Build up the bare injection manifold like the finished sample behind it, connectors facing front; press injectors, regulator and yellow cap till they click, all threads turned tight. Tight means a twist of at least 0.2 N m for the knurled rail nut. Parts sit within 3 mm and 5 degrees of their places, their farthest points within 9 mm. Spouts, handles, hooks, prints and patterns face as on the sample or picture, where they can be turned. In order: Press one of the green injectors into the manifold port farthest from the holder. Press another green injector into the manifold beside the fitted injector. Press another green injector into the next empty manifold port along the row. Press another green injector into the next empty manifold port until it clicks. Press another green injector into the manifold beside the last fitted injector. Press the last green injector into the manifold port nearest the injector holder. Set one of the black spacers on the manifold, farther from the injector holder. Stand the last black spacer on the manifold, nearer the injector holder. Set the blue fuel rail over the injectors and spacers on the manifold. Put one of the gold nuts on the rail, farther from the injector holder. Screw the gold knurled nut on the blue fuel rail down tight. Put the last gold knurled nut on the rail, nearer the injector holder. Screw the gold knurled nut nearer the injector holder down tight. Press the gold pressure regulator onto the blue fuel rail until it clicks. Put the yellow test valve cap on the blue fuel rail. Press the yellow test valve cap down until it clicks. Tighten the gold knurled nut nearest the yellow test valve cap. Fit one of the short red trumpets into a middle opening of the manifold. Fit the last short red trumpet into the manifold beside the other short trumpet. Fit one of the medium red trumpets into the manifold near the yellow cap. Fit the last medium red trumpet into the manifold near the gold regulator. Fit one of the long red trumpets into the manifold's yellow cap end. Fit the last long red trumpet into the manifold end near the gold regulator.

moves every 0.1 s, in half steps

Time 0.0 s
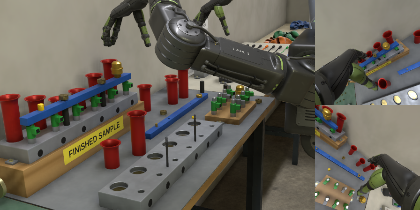C518 R546558632501600500410501543096t515488623i521606624m504606625r487607622l472604602e642512642 L478549551500600500590501456096t515512623i521394624m504394625r487393622l472396602e511539474

R502498499 L502498499
R502492499 L502492499
R502480499e500482500 L502480499e500482500
R503462498e500464500 L503462498e500464500
R502448499e500454500 L503448498e500454500
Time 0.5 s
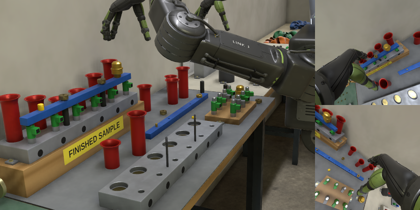C518 R546552632501600500410501543096t515488623i521606624m504606625r487607622l472604602e642509642 L478543551500600500590500456096t515512623i521394624m504394625r487393622l472396602e511535474

R502446499e499454498 L501446497e501454502
R501452497e499456498 L502450499e501456502
R501456497e500458500 L502456499e500458500
R503460498e498460501 L502462499e499462498
R503470498e499462503 L502472499e497466495
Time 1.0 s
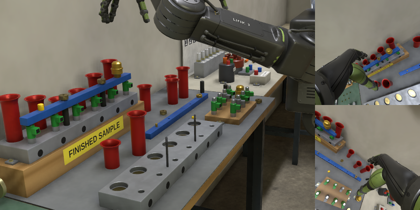C518 R546541632501600500410501543096t515488623i521606624m504606625r487607622l472604602e642497642 L478532551500600500590500456096t515512623i521394624m504394625r487393622l472396602e511523474

L503486498
hold
hold
hold
hold
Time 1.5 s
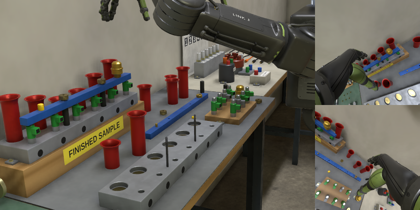C518 R546540632501600500410501543096t515488623i521606624m504606625r487607622l472604602e642495642 L478531551500600500590500456096t515512623i521394624m504394625r487393622l472396602e511521474

B500501502
B498509510
L501498497 B494523525
B490537541
B488546551
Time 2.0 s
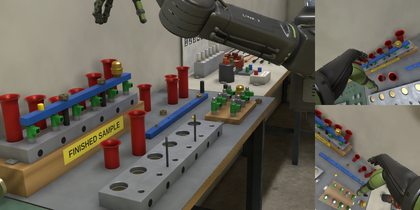C518 R536540616501600499406501535096t515488623i521606624m504606625r487607622l472604602e633494634 L475531529499600499593500464096t515512623i521394624m504394625r487393622l472396602e514521457

R498492480 B487548552
B488543547
B492532535
B496517519
hold
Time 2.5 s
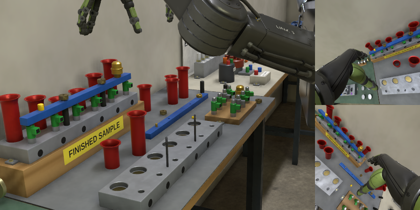C518 R523539584501600501403501523096t515488623i521606624m504606625r487607622l472604602e615495616 L474531489500600501597501477096t515512623i521394624m504394625r487393622l472396602e522521424

hold
hold
hold
hold
hold
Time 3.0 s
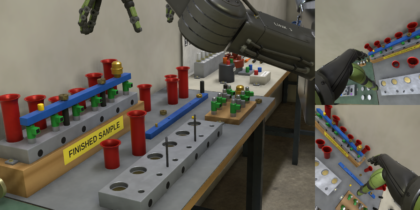C518 R523540586501600500403501523096t515488623i521606624m504606625r487607622l472604602e615494616 L474531492500600500597500476096t515512623i521394624m504394625r487393622l472396602e523521424

hold
hold
hold
hold
Rm500498500
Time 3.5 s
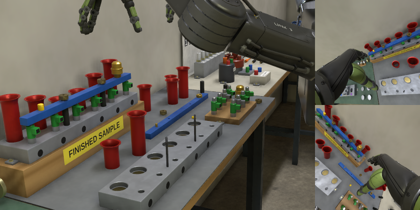C518 R523540587501600500403501523096t515488623i521606624m504606625r487607622l472604602e615494616 L474531492500600500597500476096t515512623i521394624m504394625r487393622l472396602e522521424

Ri498500500m500481499r500489501l500498501
Ri496500500m500456485r500458494l502476507
Ri495500500m502446462r502437467l506446496
Rm502461457r503451448l507440468
Ri498500500m502484471l505464455
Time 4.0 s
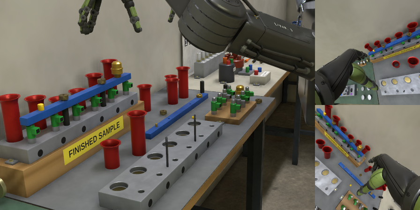C518 R523540586501600500403501523072t515488623i516604624m506545584r490540579l478540585e615494616 L474531492500600500597500476096t515512623i521394624m504394625r487393622l472396602e522521424

Rl501491466
Rm500499494l500501485
Rt500501500i500499500m500500495r500501495l500501494
R504500499t500512501i500489501 L505498496
R506504500t500515501i500487501 L507498491
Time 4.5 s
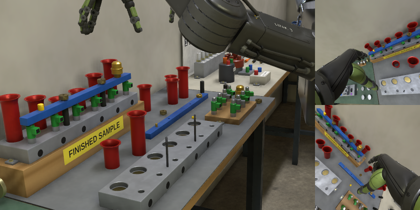C518 R523540586501600500403501523060t515495624i515597625m506544574r490540566l479539560e615495616 L474531492500600500597500476096t515512623i521394624m504394625r487393622l472396602e523521424

R518518502500498500500t500514501i500485501 L516498474
R531538507500492500500t500513500i500486500 L529498454
R547562511500480500500t500513500i500487500 L544496431
R560580517500466500500t500513500i500488500 L557496415
R567590519500454500500t500511500i500488500 L564496406
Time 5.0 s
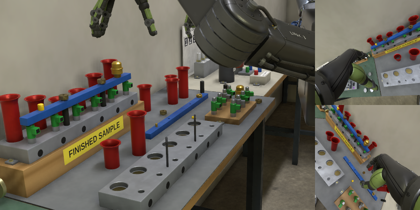C518 R534555589501600500400501504028t515516625i515576625m506544574r490540566l479539560e623507626 L484531475499600500597501476096t515512623i521394624m504394625r487393622l472396602e528524411

R567592519500444500500t500509500i500490500 L568496405
R565590517500438500500t500507500i500495500 L569498406
R562588516500436500500t500503500i500498500 L568498411e563522430
R562588514499438498500t500499500i500499500e512716502 L568498411e567522435
R562588514499440498500t501510497i501488497m500500499r500500499l500500499e511692474 L569498413
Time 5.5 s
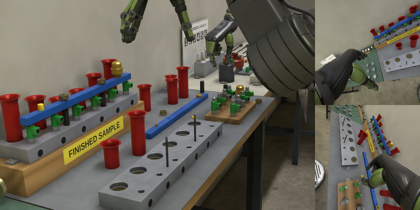C518 R551579594500600499413500450017t515523624i516568625m506543574r490540566l479539559e631559637 L502531451499600500597501476096t515512623i521394624m504394625r487393622l472396602e544531391

R560590515499448498500t500506499i500494499m500501500l501500500e524652456 L571498414
R555590513502460499500t501516496i502486496m500500498r500501498l500500498 L574498415
R543580511502472499500t499496502i499507502m500500501r500500501l500500501 L570498421
R527562509501484497500t499493502r500500501l500500501 L558498434
R511540506 L544498453
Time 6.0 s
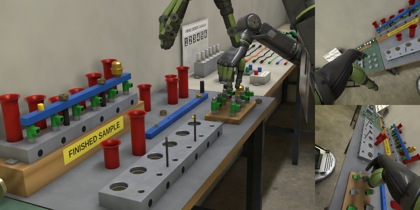C518 R561600596500600499430500428013t515527624i516567626m506544574r490540566l479539560e638588625 L520531431499600501597501476096t515512623i521394624m504394625r487393622l472396602e561539379

R503520503i499503500 L527498470
R498508501 L514500482
R498502501 L507498491
hold
hold
hold
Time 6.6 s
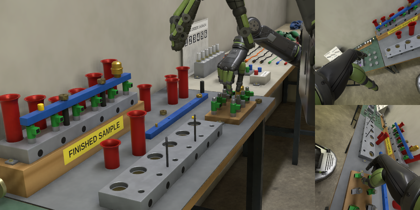C518 R562602596501600500430500428015t515526625i515568625m506544574r490540566l479539560e640590624 L523531427499600500597501476096t515512623i521394624m504394625r487393622l472396602e565541378

R498504501
R498512501
R498530501
R500544500t500507500i500495500 L500500500
R500536500
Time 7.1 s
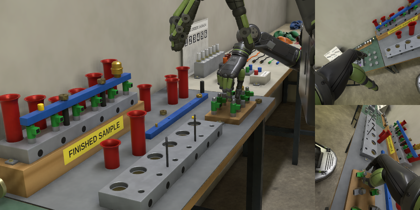C518 R561609596501600500430500428011t515529625i515566625m506544574r490540566l479539560e641592621 L523531427500600500597500476096t515512623i521394624m504394625r487393622l472396602e565541378

R500520500t500506500i500495500
Rt500505500i500495500
Rt500505500i500495500
Rt500505500i500495500
Rt500503499i500497499
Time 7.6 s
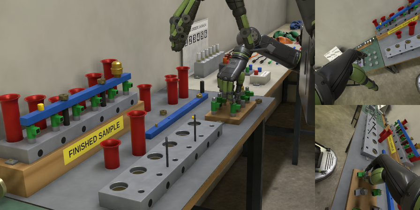C518 R561610596501600500430500428002t515535625i515561626m506544574r490540566l479539560e642593620 L523531427500600500597500476096t515512623i521394624m504394625r487393622l472396602e565542378

Rt501508497i501492497m500500498r500500498l500500499
Rt501513495i502487495m500500497r500500497l501500497
Rt502515495i503486495m500500497r500500497
R498494501m500500497r500500497l501500497
R498488501i502486495m500500497r500500497
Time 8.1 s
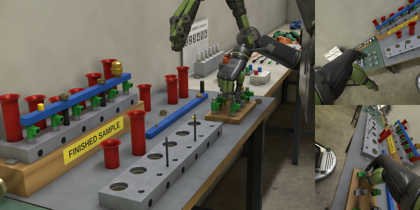C518 R561609596501600500430500428001t515536624i517559625m506544570r490540562l479539556e642593620 L523531427500600500597500476096t515512623i521394624m504394625r487393622l472396602e565542378

R494470500m500500497r500500497l500500498
R484454493m500500497r500500497l500500498
R456448476
R431452461498502501500m500500497r500501497l500501498
R429466455
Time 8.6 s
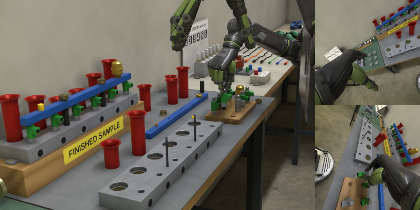C518 R551598590501600499430500429001t515536624i516559625m506544566r491540558l479540553e632582630 L523531427500600500597501476096t515512623i521394624m504394625r487393622l472396602e565542378

R437482454m500500497l500501498e429460528
R441490454501502502500r499501499l500501499e418510504
R432490443499504503500e392548482
R421492424m500501499r499501499l500501499e368556464
R413494410500504500500e358546451
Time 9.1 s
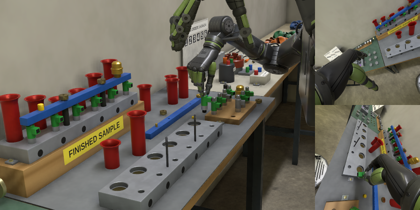C518 R532596574501600499429500430001t515536624i516559625m506545563r490542556l478541551e605585629 L523531427499600500597501476096t515512623i521394624m504394625r487393622l472396602e565542378

R415494404
R420494400501504502500r500502500
R426494398499506503500
R429494397499506503500
R433494395499504503500
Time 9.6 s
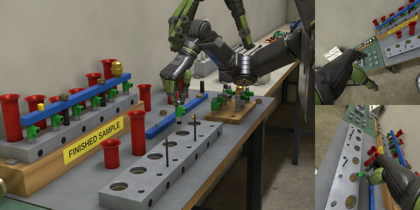C518 R511595547501600500426500433001t515536624i516559625m507545563r490543556l478542551e572589612 L522531427500600500597500476096t515512623i521394624m504394625r487393622l472396602e565541378

R439494393499504503500
R442496390499506503500
R446496390499506503500
R452496388499506503500
R455494385
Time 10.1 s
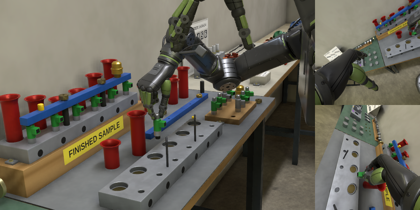C518 R497594519500600500423500436001t515536624i516559625m507545563r490544556l478542551e552586588 L522531427500600500597500476096t515512623i521394624m504394625r487393622l472396602e565541378

R458494383498504501500
R464494381498504501500e459468402
R470496379498504501500e461444418
R475496377499504503500e463422428
R480498379497504503500e469412426
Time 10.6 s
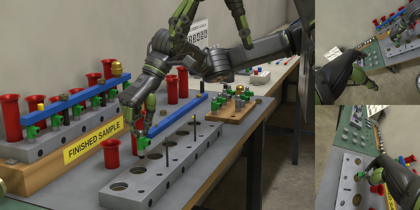C518 R487593483500600501421500439001t515536624i516559625m507545563r490544556l478542551e541572564 L522531427500600500597500476096t515512623i521394624m504394625r487393622l472396602e565541378

R488504387e481422426
R495512401496502501500e491436422
R502518428e497456439
R507522458e500472468
R506520483e500488485
